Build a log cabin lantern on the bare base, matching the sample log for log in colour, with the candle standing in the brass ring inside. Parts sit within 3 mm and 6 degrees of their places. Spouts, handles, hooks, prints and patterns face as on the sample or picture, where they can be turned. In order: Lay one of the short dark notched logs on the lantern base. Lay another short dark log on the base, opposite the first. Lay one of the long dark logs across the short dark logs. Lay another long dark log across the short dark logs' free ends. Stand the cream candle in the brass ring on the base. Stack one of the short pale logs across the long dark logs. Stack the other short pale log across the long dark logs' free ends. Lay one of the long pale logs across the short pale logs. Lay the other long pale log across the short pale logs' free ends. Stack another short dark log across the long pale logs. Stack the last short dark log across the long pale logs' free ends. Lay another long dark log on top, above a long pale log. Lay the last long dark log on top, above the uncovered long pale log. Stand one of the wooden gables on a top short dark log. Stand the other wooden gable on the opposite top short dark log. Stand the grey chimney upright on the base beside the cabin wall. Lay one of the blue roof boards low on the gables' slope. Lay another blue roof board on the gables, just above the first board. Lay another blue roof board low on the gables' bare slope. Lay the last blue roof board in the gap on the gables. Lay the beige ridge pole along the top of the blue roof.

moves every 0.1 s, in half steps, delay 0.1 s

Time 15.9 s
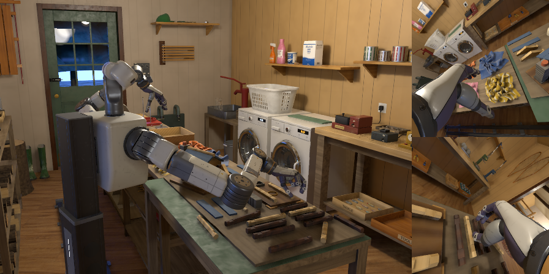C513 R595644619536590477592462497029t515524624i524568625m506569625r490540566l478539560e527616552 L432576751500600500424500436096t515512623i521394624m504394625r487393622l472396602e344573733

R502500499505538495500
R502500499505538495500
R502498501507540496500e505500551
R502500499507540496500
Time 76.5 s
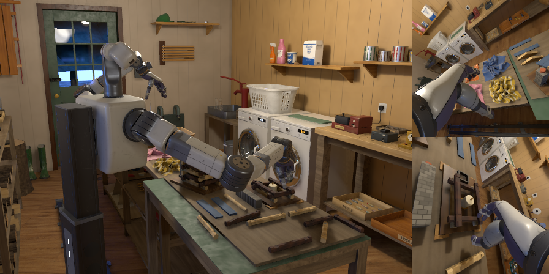C513 R585639633520598497518500598050t515515624i524579625m506579626r490540566l478539559e526597544 L432558751500600500424500436096t515512623i521394624m504394625r487393622l472396602e344555732

R521506448498540499500
R520506450498540499500e492486469
R520508451500540500500
R520508450500540500500
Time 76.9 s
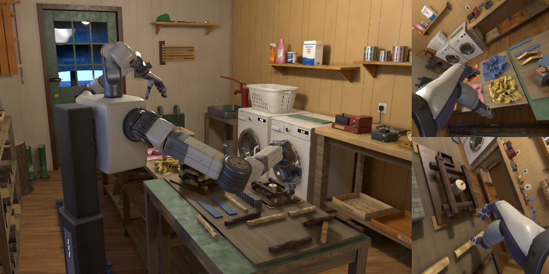C513 R590641622518598490546500589050t515515624i524579625m506579626r490540566l478539559e524595537 L432558751500600500424500436096t515512623i521394624m504394625r487393622l472396602e344555732

R521508448500540500500
R521506448498540499500
R518508449498538499500
R520506450498540499500
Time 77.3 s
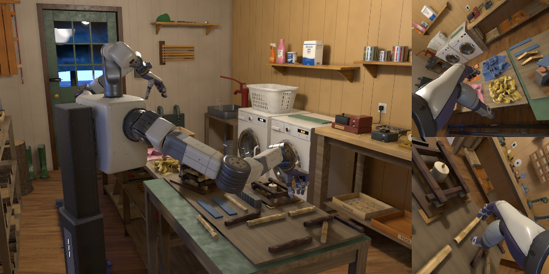C513 R594643611515598486569500572050t515515624i524579625m506579626r490540566l478539559e522594533 L432558751500600500424500436096t515512623i521394624m504394625r487393622l472396602e344555732

R521506448500540500500
R521508448500540500500
R522508450498538499500
R520508450498540499500
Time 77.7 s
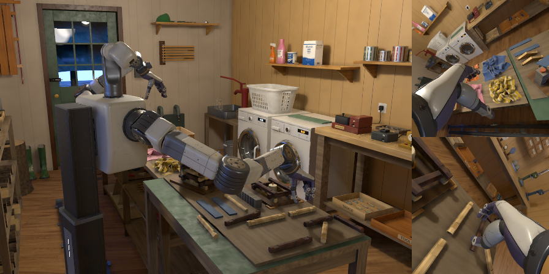C513 R598644600510598482587500550050t515515624i524579625m506579626r490540566l478539559e521594531 L432558751500600500424500436096t515512623i521394624m504394625r487393622l472396602e344555732

R520506450498540499500
R521506448498540499500
R521506448500540500500
R521508448500540500500
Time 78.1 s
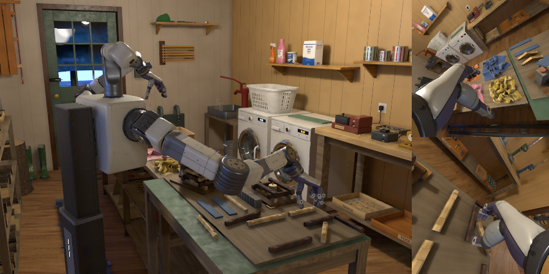C513 R602645589505598479597500524050t515515624i524579625m506579626r490540566l478539559e521595531 L432558751500600500424500436096t515512623i521394624m504394625r487393622l472396602e344555732

R521508448498538499500
R522506450498538499500
R522506450498538499500
R520510450498538499500
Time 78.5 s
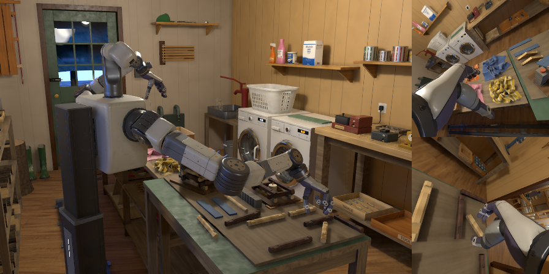C513 R606647578499598478600500495050t515515624i524579625m506579626r490540566l478539559e521596532 L432558751500600500424500436096t515512623i521394624m504394625r487393622l472396602e344555732

R518512451500538500500
R515518461500530500500
R511526476498518499500e505504514
R506526487498510499500
